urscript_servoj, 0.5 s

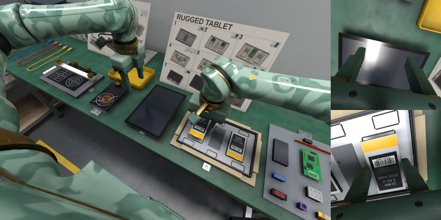R joints 101 5 -99 92 -121 98 -123, 452 45 853, 0 0 -100, 0 100 0, 51. L joints 111 67 -95 116 130 -111 -5, 454 320 934, 0 0 -100, 100 1 0, 66. Torso joints 239. Base. Camera 175 36 1264, 53 29 -80, 49 -87 0
servoj([1.7641, 0.0816, -1.7195, 1.6024, -2.1178, 1.7047, -2.1392]) # right
rq_move(137) # right
servoj([1.9286, 1.1739, -1.6541, 2.0271, 2.2727, -1.9366, -0.0816]) # left
rq_move(103) # left
set_torso([0.239])
set_base([0.000, 0.000, 0.0000])

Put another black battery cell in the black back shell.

servoj([1.7269, 0.0820, -1.7445, 1.5903, -2.1387, 1.6691, -2.1280]) # right
rq_move(160) # right
